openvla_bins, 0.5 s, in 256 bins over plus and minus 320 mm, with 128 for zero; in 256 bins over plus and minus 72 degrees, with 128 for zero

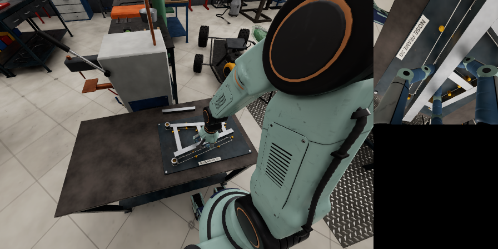R 104 103 677, -1 56 83, -41 -76 51, 49, tips 0 -10 147, 36 25 147, -36 25 147. Base. Camera 1510, 0 -56 -83

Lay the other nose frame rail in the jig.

132 132 132 128 128 128 61 128 128 128 128 128 128 128 128 128 128 128 128
